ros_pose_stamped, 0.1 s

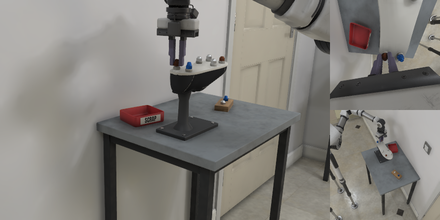R 651 -203 214, 0 0 -100, -100 5 0, 16. Base. Camera 369 862 392, 27 -92 -28, -96 -29 3
pose: {position: {x: 0.6507, y: -0.2034, z: 0.2135}, orientation: {x: 0.688, y: -0.726, z: 0.000, w: 0.001}}
gripper: {position: 0.0158}
base: {forward: 0.0000, left: 0.0000, turn_left: 0.000}

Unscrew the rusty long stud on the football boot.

pose: {position: {x: 0.6501, y: -0.2026, z: 0.2155}, orientation: {x: 0.685, y: -0.729, z: 0.000, w: 0.001}}
gripper: {position: 0.0308}
base: {forward: 0.0001, left: -0.0001, turn_left: 0.000}
